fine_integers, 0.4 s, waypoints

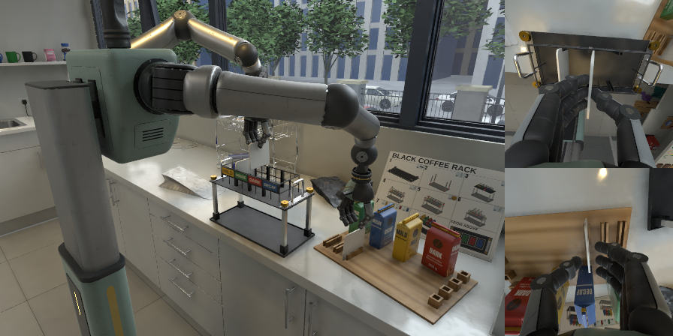R 552 -460 137, 0 1 -100, 16 99 1, 20, tips 0 -20 145, 23 18 147, 0 18 147, -23 18 147. L 470 -101 352, 1 0 -100, 2 -100 0, 0, tips 0 10 144, 23 -7 146, 0 -6 147, -23 -6 146. Base. Camera -325 -874 661, 66 67 -34, 71 -71 -2
55215,-46033,13694,-2587,-31288,-206,1975,0,-1965,14464,2303,1766,14659,0,1780,14651,-2303,1774,14664,47038,-10059,35220,31397,279,159,0,0,1036,14445,2303,-701,14599,0,-631,14682,-2303,-636,14626,0,0,0

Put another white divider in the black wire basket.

55134,-46152,13549,-2746,-31212,-58,1972,0,-1938,14462,2303,1759,14646,0,1753,14707,-2303,1768,14643,46849,-10136,34760,31651,278,194,44,0,-115,13926,2303,-196,14392,0,171,14363,-2303,-114,14408,-2,-6,1
